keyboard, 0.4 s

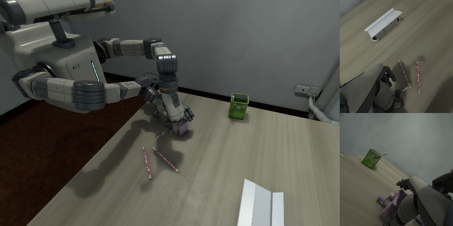R 18 490 560, 43 88 -21, 79 -47 -38, 96, tips 15 -12 123, 21 105 124, 4 106 125, -12 106 122, -28 104 102. L -55 423 438, -48 87 11, -65 -44 62, 13, tips 17 -27 106, 18 -67 108, 7 -44 74, -10 -40 66, -21 -39 59. Camera 547, -4 64 77, 100 6 0

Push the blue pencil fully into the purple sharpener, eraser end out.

R> r1 L> d20 r67 w22 x1
